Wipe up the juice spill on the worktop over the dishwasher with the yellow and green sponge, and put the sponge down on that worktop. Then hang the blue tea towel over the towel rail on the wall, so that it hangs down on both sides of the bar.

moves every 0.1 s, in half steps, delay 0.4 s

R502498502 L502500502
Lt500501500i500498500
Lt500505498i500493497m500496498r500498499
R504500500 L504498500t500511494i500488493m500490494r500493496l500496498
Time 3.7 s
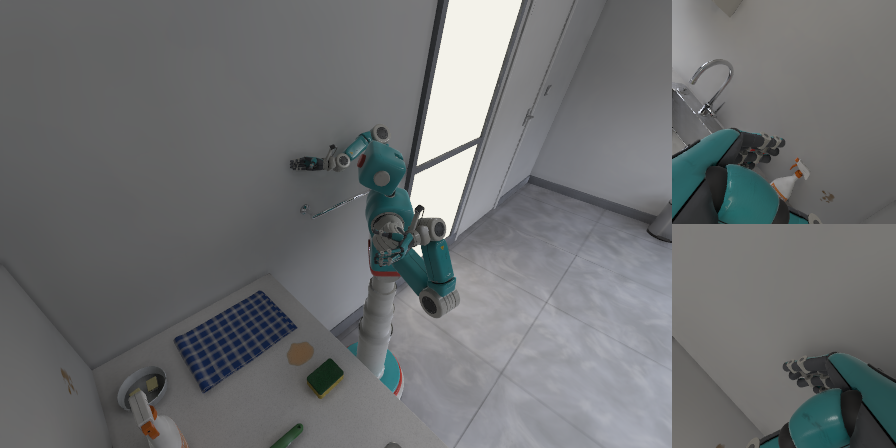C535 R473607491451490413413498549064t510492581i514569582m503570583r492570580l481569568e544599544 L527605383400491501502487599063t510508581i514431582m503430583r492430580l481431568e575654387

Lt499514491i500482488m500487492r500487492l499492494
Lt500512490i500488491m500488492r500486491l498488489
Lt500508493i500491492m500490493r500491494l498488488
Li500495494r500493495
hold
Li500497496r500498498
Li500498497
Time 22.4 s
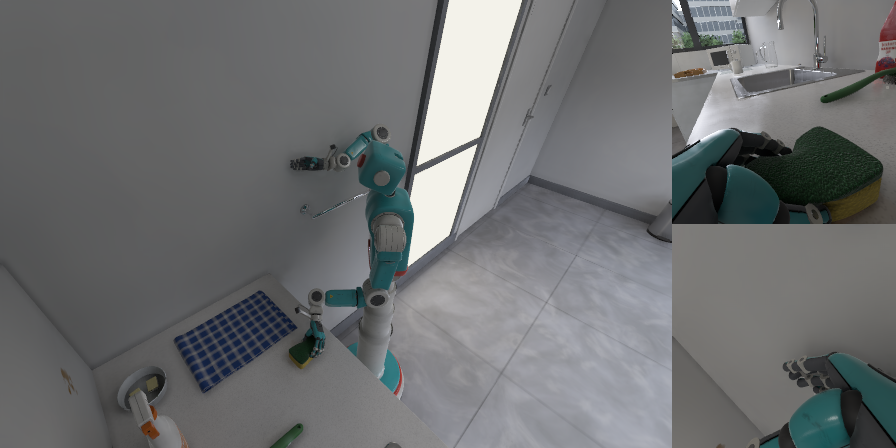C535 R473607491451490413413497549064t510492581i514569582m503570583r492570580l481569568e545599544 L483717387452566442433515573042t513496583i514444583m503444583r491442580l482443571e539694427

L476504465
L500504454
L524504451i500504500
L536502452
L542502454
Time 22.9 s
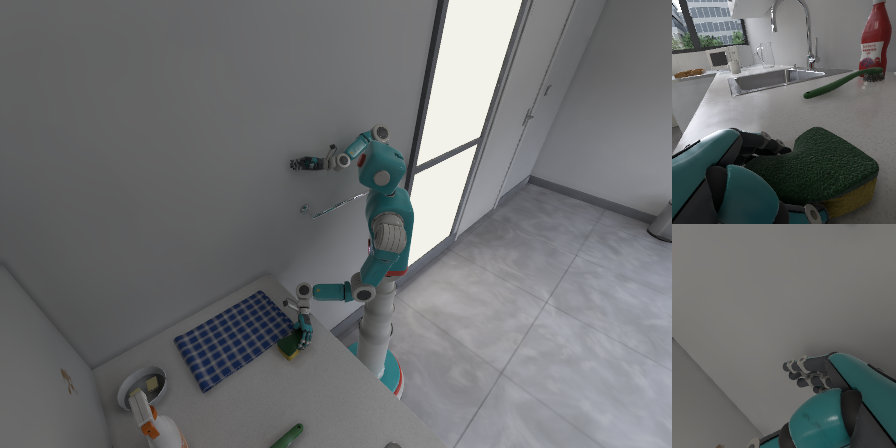C535 R473607492451490413413498549064t510492581i514569582m503570583r492570580l481569568e544599544 L472717392452566442433515573042t512496583i514444583m503444583r492442580l482443571e528691430

L540504458
L534504464
L521502479
L509502490l499501500
hold
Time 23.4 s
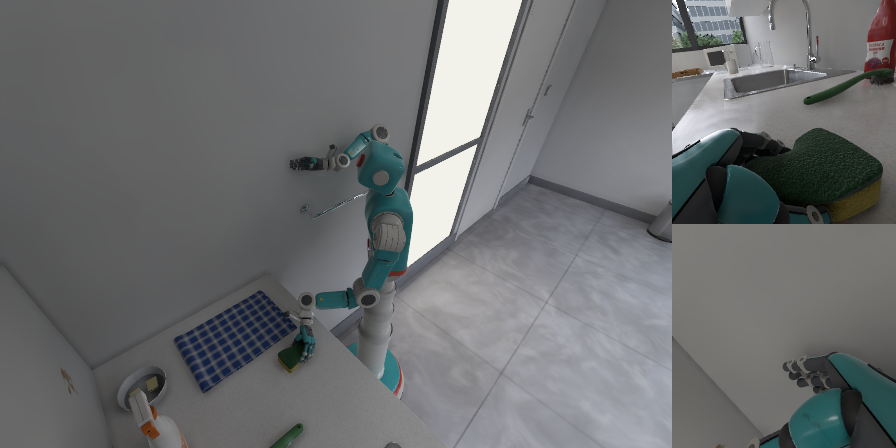C535 R473607491451490413413498549064t510492581i514569582m503570583r492570580l481569568e545599544 L477717381452566443433515573043t513498582i514445583m503446583r492442580l482445572e533692424

hold
L512482493l500501500e509500488
L525468487l500502500e523498477
R504498498 L541474478e539498476
L551486475
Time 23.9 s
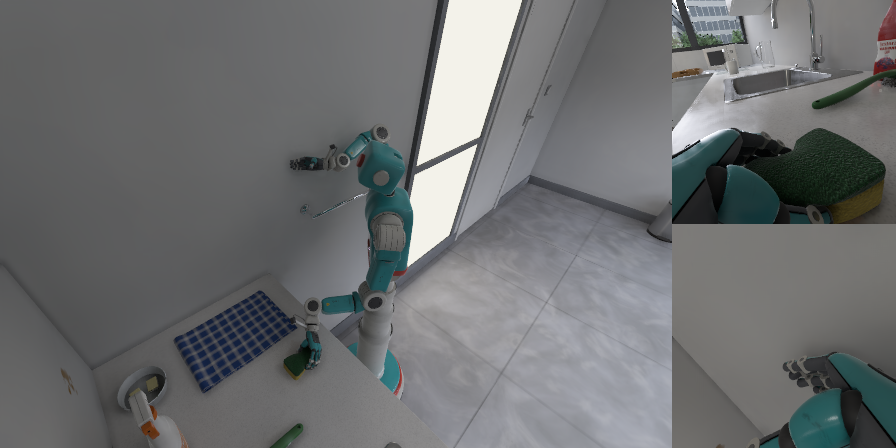C535 R473607491451490413413498549064t510492581i514569582m503570583r492570580l481569568e545599544 L481717377452566442433515573043t513498582i514445583m503446583r492442580l482445572e536693422

L543504480
L529520487
L514518493
hold
hold
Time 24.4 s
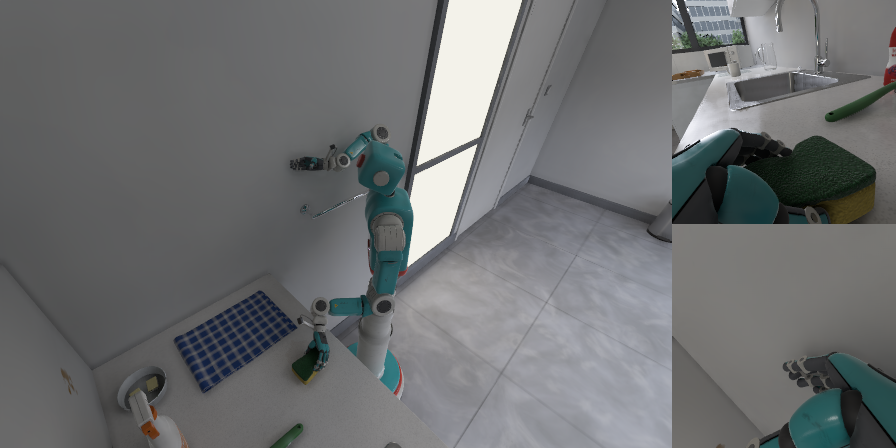C535 R473607491451490413413498549064t510492581i514569582m503570583r492570580l481569568e545599544 L487713373452566442433515573043t511498582i514445583m502445583r492442580l481445571e545692418

L502500500
L500500504
L493502520
L484504539
L479506553
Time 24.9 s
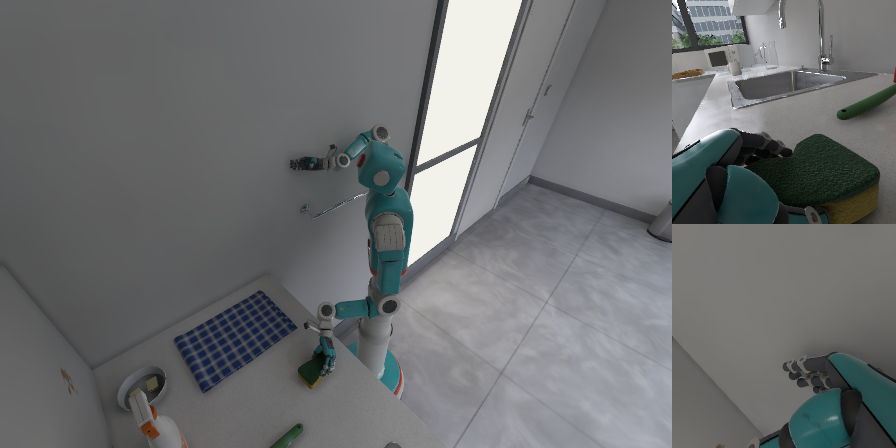C535 R473607491451490413413498549064t510492581i514569582m503570583r492570580l481569568e545599544 L492715371452566442433515573043t511497582i514445583m502445583r492442580l481445571e547692417

L471504562l500503501
L463502560
L457502556l500503501
L455504552l500502500
L452504546
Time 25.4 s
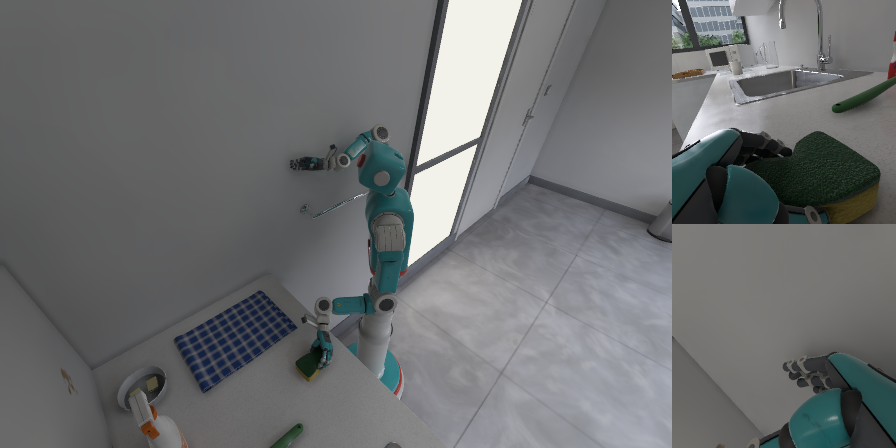C535 R473607491451490413413498549064t510492581i514569582m503570583r492570580l481569568e545599544 L489716378452566442433515573043t511497583i514444583m502444583r492442580l482444571e545693421

L447502523r499500500
L448502493l500503501
L474504463
L507504446
L533504440
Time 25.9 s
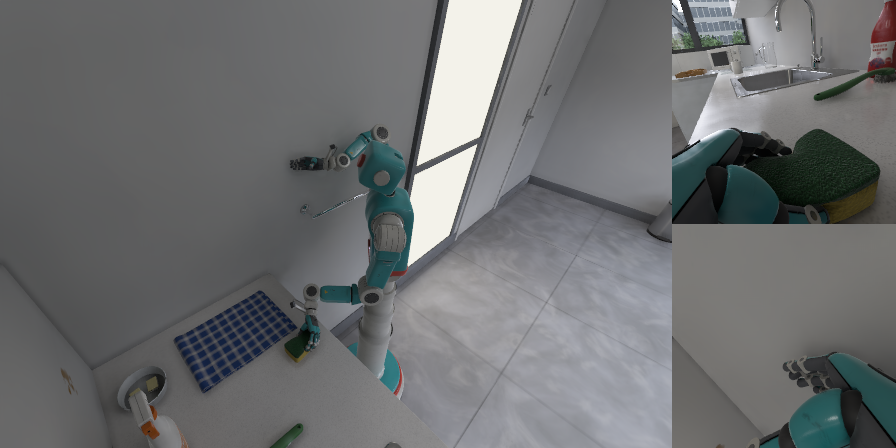C535 R473607491451490413413498549064t510492581i514569582m503570583r492570580l481569568e545599544 L479716391452566442433515573043t511496583i514444583m502444583r492442580l482444571e534693429

L547504444l500501500
L556502461
L557502483
L541504516
L516504541
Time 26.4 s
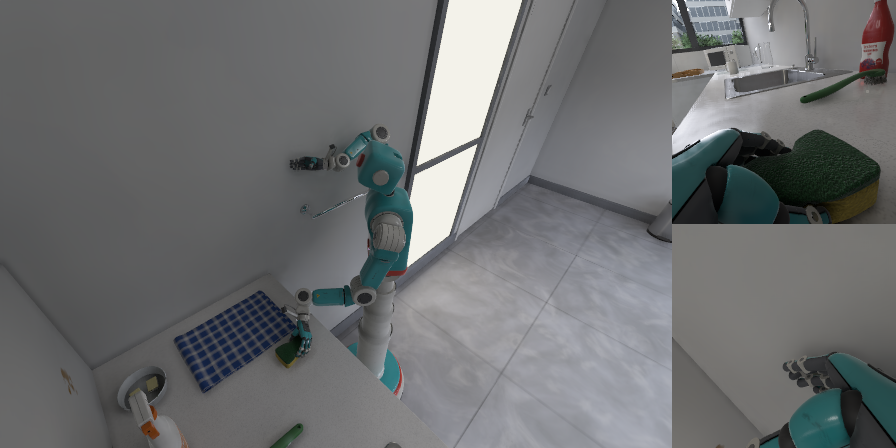C535 R473607492451490413413498549064t510492581i514569582m503570583r492570580l481569568e545599544 L473716386452566442433515573043t512497582i514444583m502445583r491442580l482445572e530691425

L489504553
L465504554
L450504547
L445504531
L454504496500500500500
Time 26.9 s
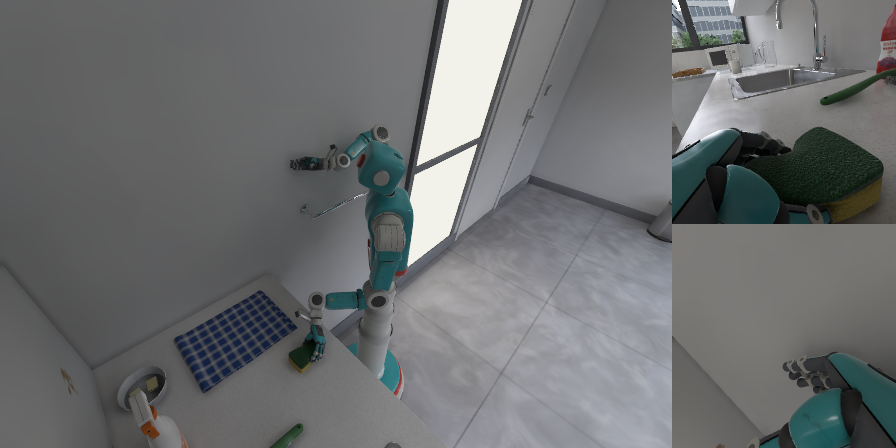C535 R473607491451490413413497549064t510492581i514569582m503570583r492570580l481569568e545599544 L484717384452566442433515573043t513497583i514444583m503444583r491442580l483444571e540693426

L468504464
L499504446
L531504440
L549504441
L555504449l499502500
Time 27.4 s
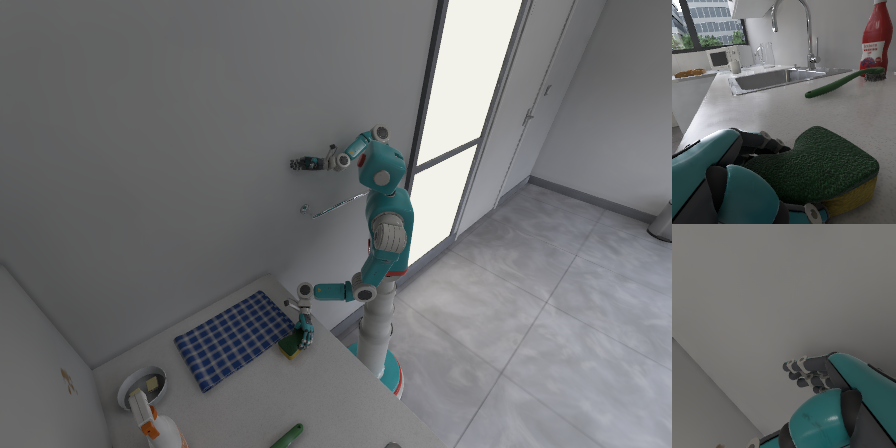C535 R473607491451490413413498549064t510492581i514569582m503570583r492570580l481569568e544599544 L474717393452566442433515573042t512496583i514443583m503444583r491442580l482443571e529691430

L557504483
L551504517
L520504541l499502501
L487504553
L465504556
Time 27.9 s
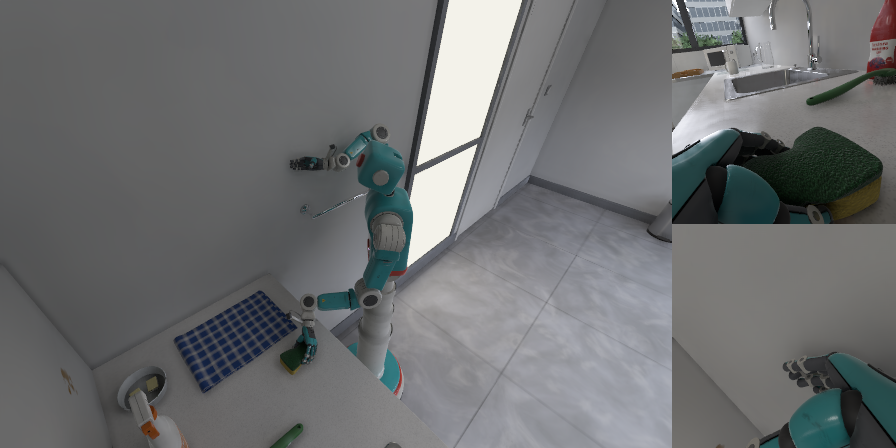C535 R473607491451490413413498549064t510492581i514569582m503570583r492570580l481569568e545599544 L479717380452566442433515573043t513498582i514444583m503446583r491442580l483446572e535692424

L452504550l499502501
L445504527
L446504499l499502500
L470504469l499502500
L501504448
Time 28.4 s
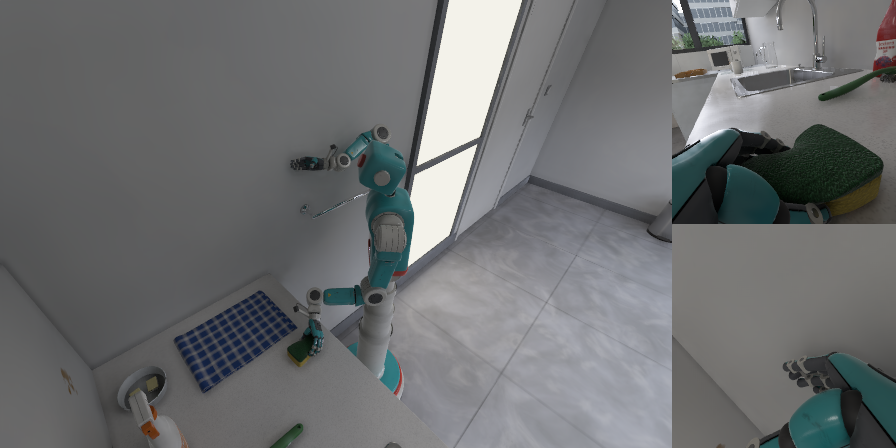C535 R473607491451490413413497549064t510492581i514569582m503570583r492570580l481569568e545599544 L482717388452566442433516573043t514496583i514443583m503444583r491442580l483444572e537693430

L527506439l500503501
L543506440
L547504446
L542504456l498500500
L525504473
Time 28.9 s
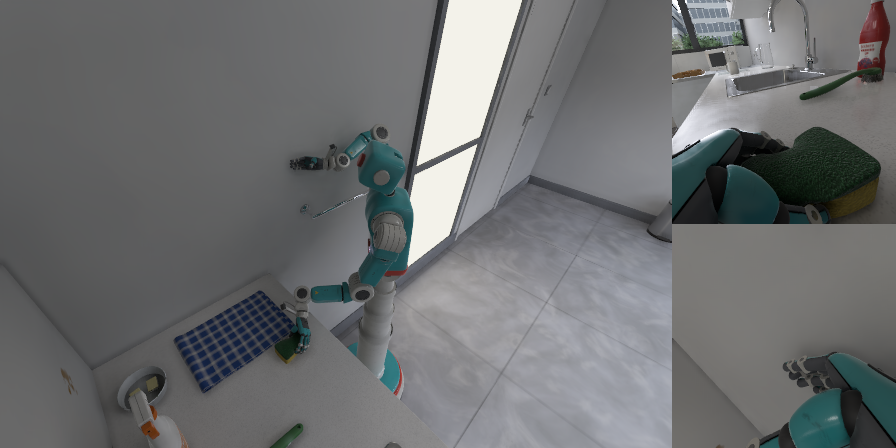C535 R473607492451490413413498549064t510492581i514569582m503570583r492570580l481569568e544599544 L472717390452566442433516573043t512496582i514443583m502445583r491442580l482444571e528691429

L511504487
Ll498501500
hold
L504496498
L514482491e511500489
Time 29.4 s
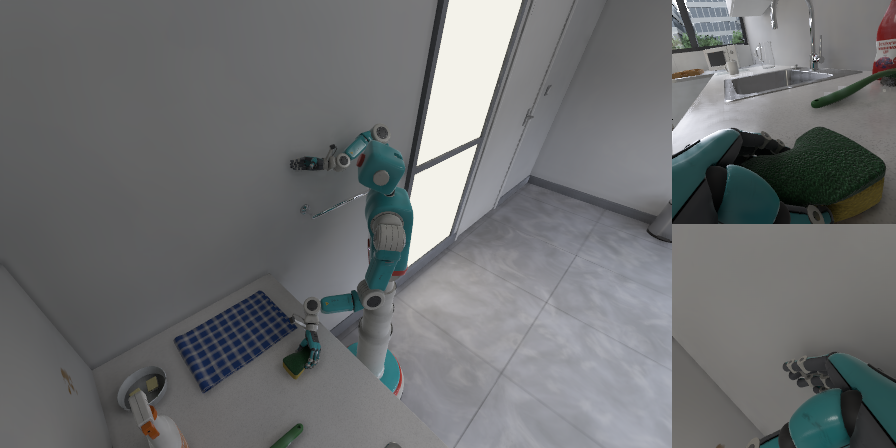C535 R473607491451490413413498549064t510492581i514569582m503570583r492570580l481569568e545599544 L481717377452566442433515573043t513498582i514444583m502446583r492443580l483445572e536693423

L525472485l500502500e525500475
L543476476e540498466
L553488473e549496474
L545506478
L529520487
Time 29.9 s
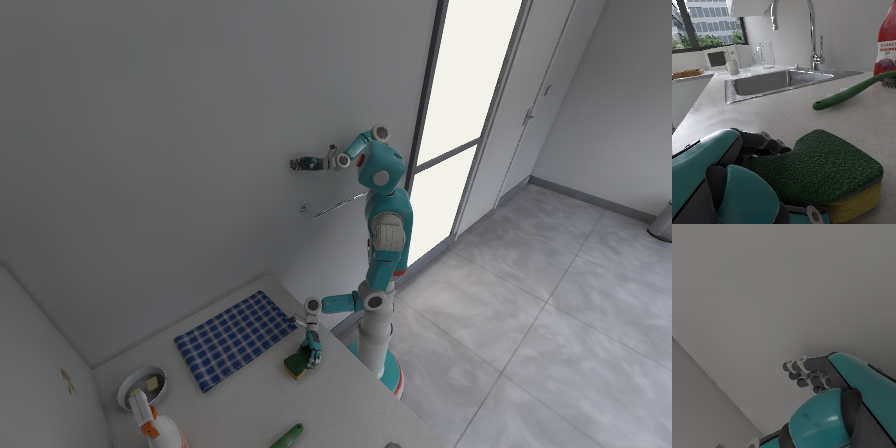C535 R473607491451490413413498549064t510492581i514569582m503570583r492570580l481569568e545599544 L481716377452566442433515573043t513498582i514444583m502445583r491442580l482445572e537693423

L516516493
L506506498
L502502500502500500500
Ll500502501
hold
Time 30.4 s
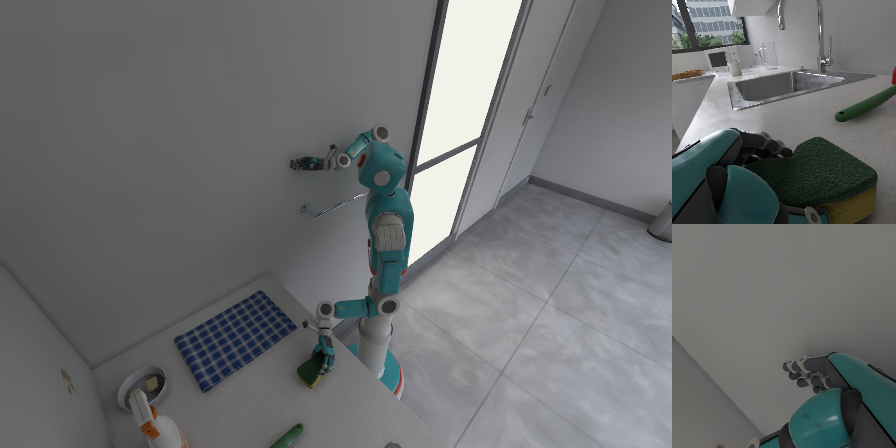C535 R473607491451490413413498549064t510492581i514569582m503570583r492570580l481569568e545599544 L492715371452566442433515573043t511498582i514445583m502444583r491442580l481445571e547692417

Lt498491500m500503500
Lt498500501i500494499m500494499r500492499l500494498
Lt498517496i500478494m500482496r500481495l499481492
Lt498524490i500470488m501470489r500473490l498475486
Lt498522486i500474486m501476489l499480486
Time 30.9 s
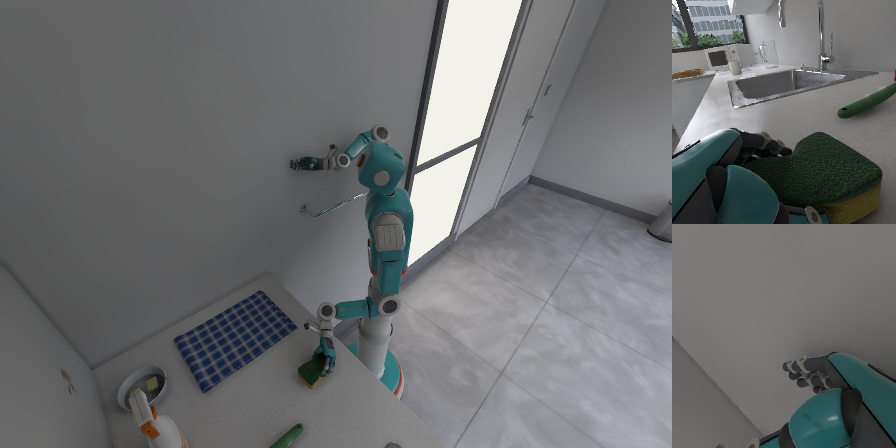C535 R473607491451490413413498549064t510492581i514569582m503570583r492570580l481569568e545599544 L492716371452566443433515573043t512498582i514445583m502445583r491442580l481445572e548692417

Lt498516485i500486491m500484490r500488493l500489490
Lt498508488m500494495r500494496
Ll500497496
R504498500 L502496500t500504494
R510490501504498502500 L502476500
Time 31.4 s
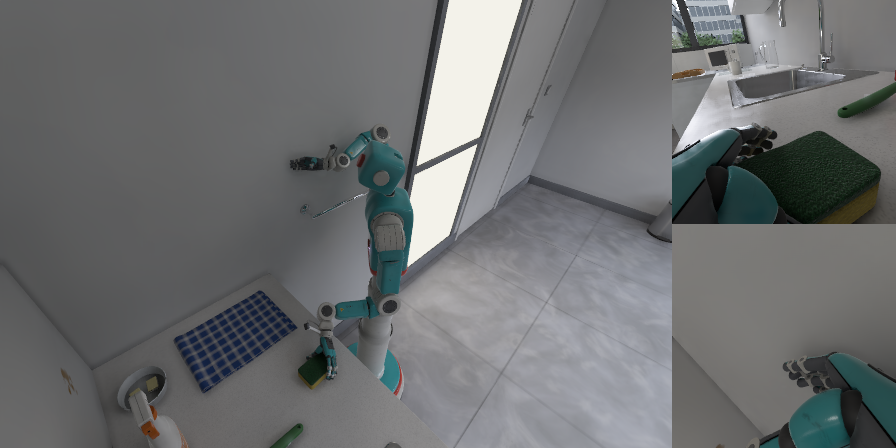C535 R473607491451490413413498549064t510492581i514569582m503570583r492570580l481569568e545599544 L492716371452567443433515573063t511520575i514417573m503418575r491417573l479422560e548692417

R518482503508498504500 L502454500500502500500t503504494
R528470507514496507500 L497432510500510500500t503503498
R534462508518494509500 L489424523500520498500t503501500
R539454510520494509500 L484440533502528496500e505496486
R541452512523494511500 L478466539502534496500t501500500e509496486
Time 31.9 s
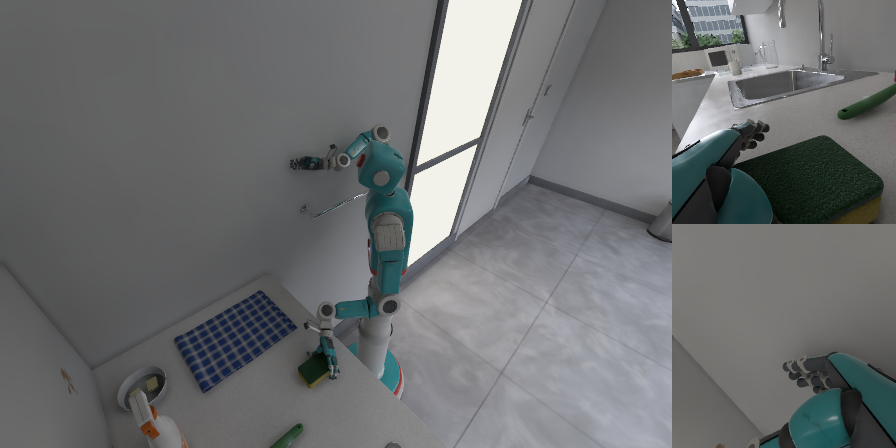C535 R473606491452491413413497549064t510492581i514569582m503570583r492570580l481569568e546599544 L492714371452567443433515573063t507524569i514412570m503412571r491412569l480417555e548692417

R543450512525492511500 L476482543502538496500
R545448512525492511500 L476490543502538496500
R545446514523492513500 L476492543502538496500
R545446514523492513500 L476494543502538496500
R543446516523492513500 L476494543502538496500
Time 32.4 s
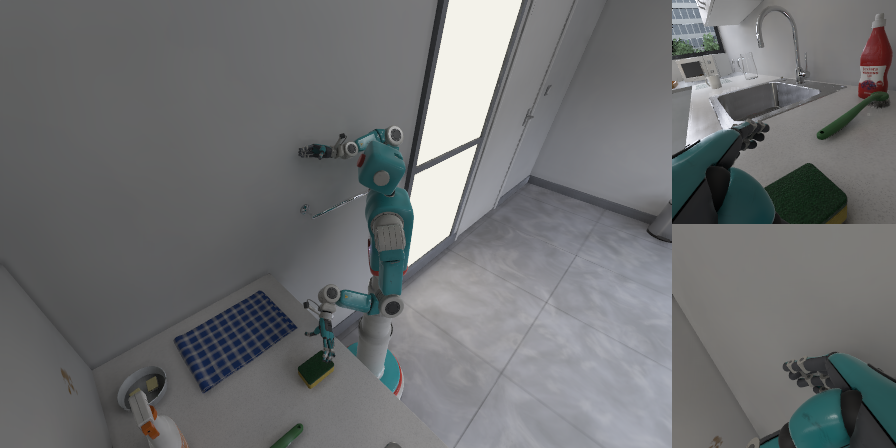C535 R482596493456502410411482543064t510492581i514569582m503570583r492570580l481569568e558600544 L488699378444568454449515585063t510525569i514412570m503412571r491412569l480417555e550691415

R543444516521492515500 L474492543502538496500e499494484
R543442516521490515500 L474492543504538496500e495494480
R543444516519490515500 L474494541504538496500e493494482
R541448518517490515500 L474496543502538496500e491494486
R537452516515492513500 L474496545502536496500e487494487
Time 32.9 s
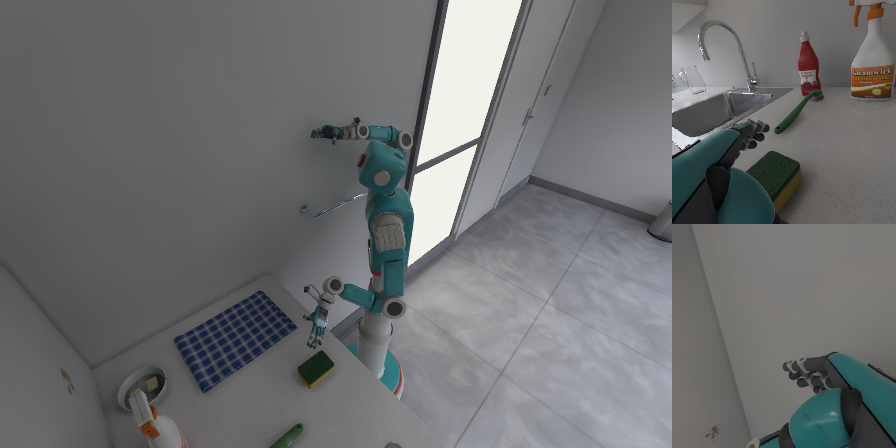C535 R493583497462517409412464530064t510492581i514569582m503570583r492570580l481569568e567604544 L481697390434572477482516597063t510525569i514412570m503412571r491412569l480417555e552691413

R527462513511494511500 L472498545502536496500
R520474507508494508500 L472498545504538496500
R512486503504496504500 L472500547504538496500
L470502548502538496500
L470504550502538496500
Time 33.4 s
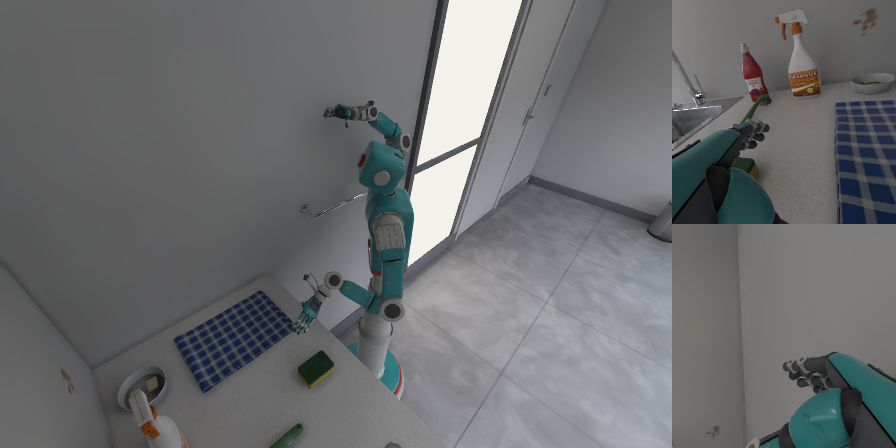C535 R503570502466527410415450517064t510492581i514569582m503570583r492570580l481569568e566605546 L475696401433574499514514598063t510525569i514412570m503412571r491412569l480417555e550689409

L470504550504538496500
L468504550502536496500
L470506548502534496500
L476506539502528496500
L483504529502520498500
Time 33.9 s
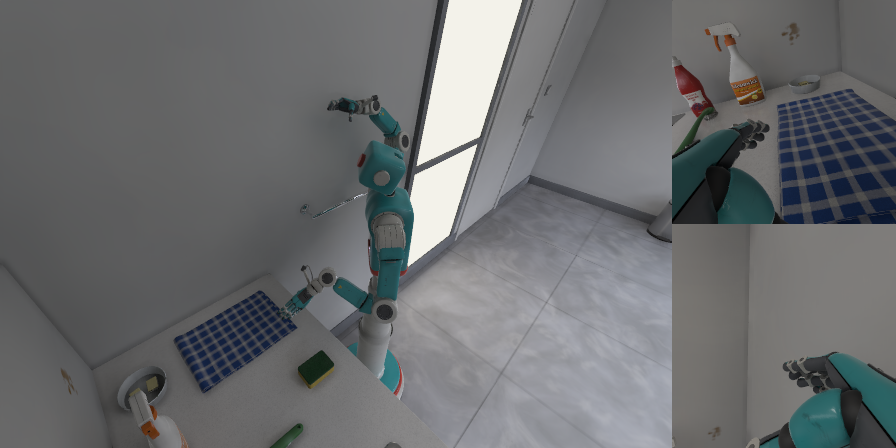C535 R506565503468530410417445512064t510492581i514569582m503570583r492570580l481569568e565605547 L466696416442577525550510586063t510525569i514412570m503412571r491412569l480417555e544688406

L493502514
L500500504500504500500
hold
L502498498
hold
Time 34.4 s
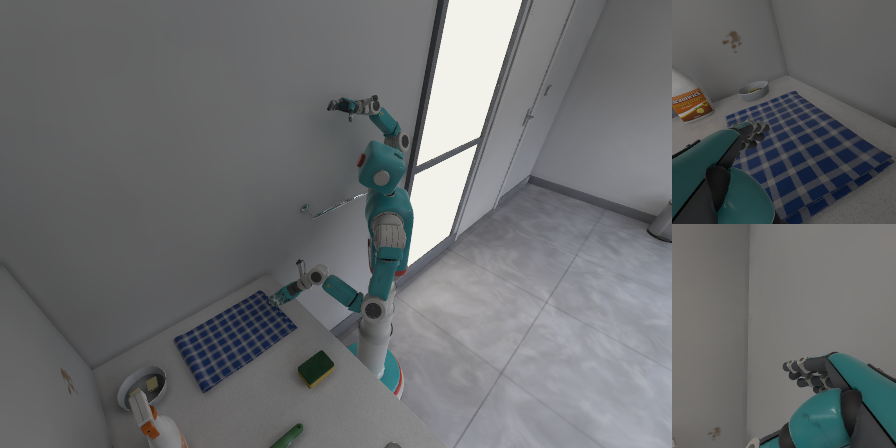C535 R506565503468530410417445512064t510492581i514569582m503570583r492570580l481569568e565605547 L459698428454579541572507569063t510525569i514412570m503412571r491412569l480417555e536687406

hold
R504498498
L502500498
R504498498
hold
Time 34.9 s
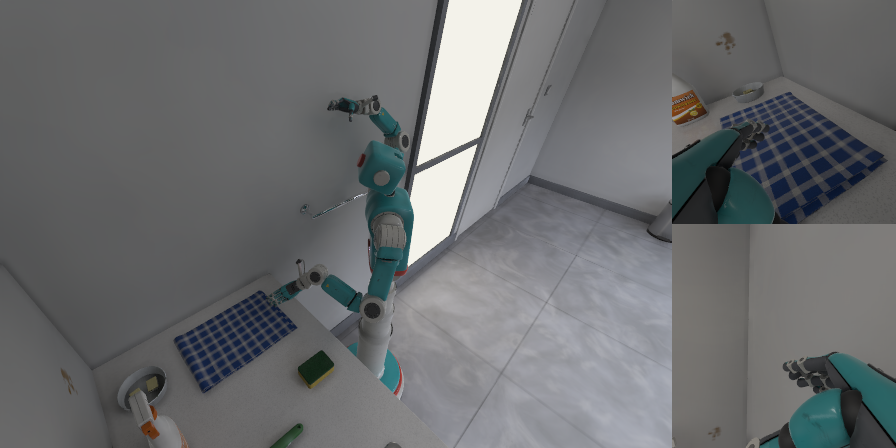C535 R506565503468530410417445512064t510492581i514569582m503570583r492570580l481569568e565605547 L458698429454579542573507568063t510525569i514412570m503412571r491412569l480417555e535687406

hold
Li500501501
Lt500499502i499503503m500505503r500501500
Lt500494506i498508507m500525506r500517507l500504505
Lt501489510i497514510m500549495r500546503l502524514
